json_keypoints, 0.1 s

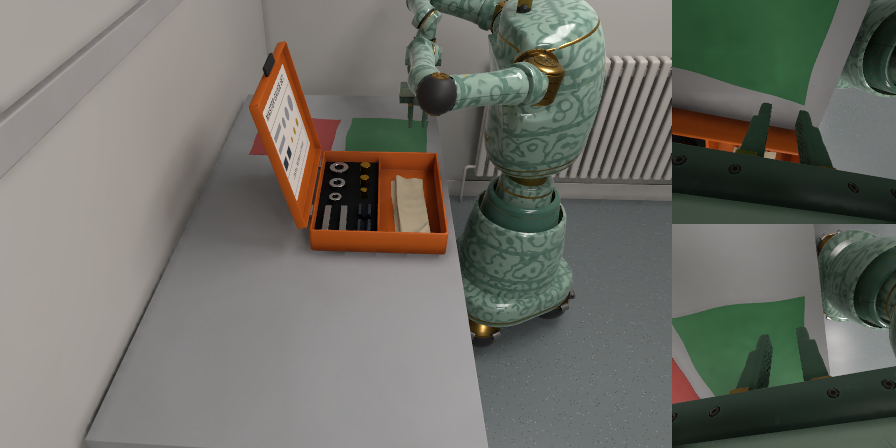R 374 -102 136, 1 0 -100, -100 -2 -1, 28. L 388 120 115, 0 0 -100, -100 -2 0, 28. Base. Camera 466 1540 861, 9 -78 -62, -99 -10 -2
{"right": {"points": [372.3, -102.7, 255.7, 397.7, -101.9, 136.0, 349.7, -103.0, 135.4]}, "left": {"points": [388.1, 120.5, 234.6, 363.9, 120.0, 114.6, 411.8, 121.0, 114.5]}, "base": [0.0, 0.0, 0.000]}

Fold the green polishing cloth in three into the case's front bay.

{"right": {"points": [376.9, -103.1, 248.2, 402.3, -102.5, 128.5, 354.2, -103.2, 127.9]}, "left": {"points": [392.8, 121.1, 228.1, 368.5, 120.8, 108.1, 416.5, 121.3, 108.0]}, "base": [0.0, -0.1, 0.000]}
